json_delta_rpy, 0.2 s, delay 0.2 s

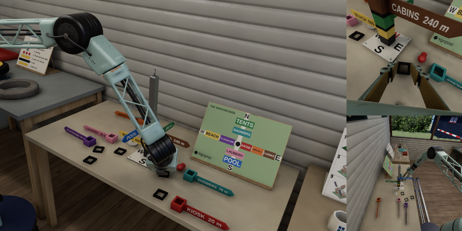R 464 -824 34, 58 28 -76, 44 -90 0, 46. Camera -446 -1371 839, 78 45 -44, 53 -84 8

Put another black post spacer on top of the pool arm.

{"arm": {"position": {"x": 0.0, "y": 3.3, "z": 42.5}, "rotation": {"roll": 0.0, "pitch": 0.4, "yaw": -0.7}, "grip": 0.19}}
